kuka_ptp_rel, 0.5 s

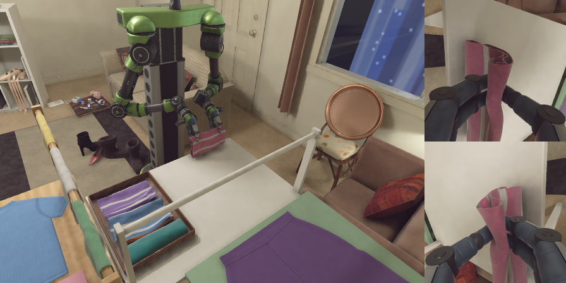R joints -53 -31 136 -65 -60 -113, 377 -59 109, 59 0 -80, -80 4 -59, 0, tips 0 -7 144, 12 8 146, -12 8 146. L joints -54 -31 136 -65 -61 -117, 377 99 109, 60 0 -80, 80 1 60, 0, tips 0 8 144, 12 -7 146, -12 -8 146. Torso joints 551. Base. Camera 1385 -756 1004, -63 51 -59, 60 80 5

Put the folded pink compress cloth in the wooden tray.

R: PTP_REL {A1 10.51, A2 10.61, A3 2.75, A4 14.84, A5 -4.97, A6 -16.40}
R: SET_thumb({thumb_x 0.0, thumb_y 3.3, thumb_z -1.6})
R: SET_index({index_x 0.0, index_y -3.2, index_z -1.6})
R: SET_middle({middle_x 0.0, middle_y -3.1, middle_z -1.9})
L: PTP_REL {A1 10.62, A2 10.43, A3 2.79, A4 16.95, A5 -3.36, A6 -20.48}
L: SET_thumb({thumb_x 0.0, thumb_y -3.3, thumb_z -2.5})
L: SET_index({index_x 0.0, index_y 3.3, index_z -1.6})
L: SET_middle({middle_x 0.0, middle_y 3.1, middle_z -1.5})
